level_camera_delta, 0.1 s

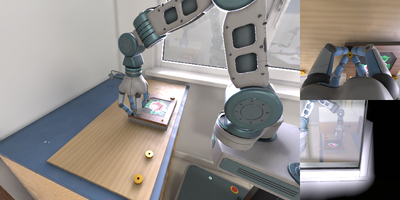R -52 333 470, 0 100 1, 92 0 40, 19, tips 0 -19 156, 18 0 157, 0 19 157, -20 0 156. Base. Camera 393, 2 51 86, 100 -4 0

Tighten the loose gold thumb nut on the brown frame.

R500500500500509500485t500514493i478501487m498476486r524501486 B500500500
